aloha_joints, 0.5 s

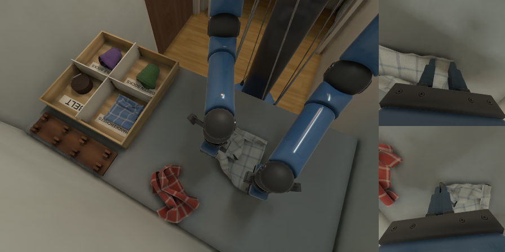R joints -24 14 83 0 -98 -66, 488 -33 88, 0 0 -100, -100 0 0, 2. L joints -9 15 72 0 -87 -73, 520 144 30, 0 0 -100, 99 14 0, 31. Torso joints 743. Base. Camera 664 9 731, -30 -22 -93, -50 86 -4
[-0.161, 0.263, 1.258, 0.002, -1.522, -1.271, 0.33, -0.423, 0.251, 1.456, -0.001, -1.703, -1.145, 0.02, 0.743, 0.000, 0.000, 0.000]

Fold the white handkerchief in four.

[-0.161, 0.270, 1.208, 0.002, -1.479, -1.263, 0.33, -0.423, 0.251, 1.456, -0.001, -1.703, -1.145, 0.00, 0.743, 0.000, 0.000, 0.000]
